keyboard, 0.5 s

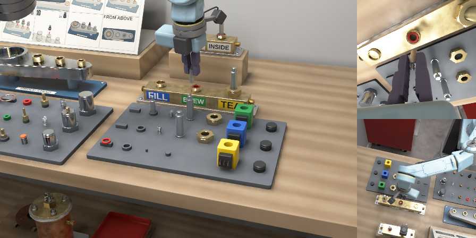R 23 400 941, 8 99 15, 85 1 -52, 9. Camera 496, -1 49 87, 100 3 0

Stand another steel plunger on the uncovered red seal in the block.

> d5 f3 w5 x2
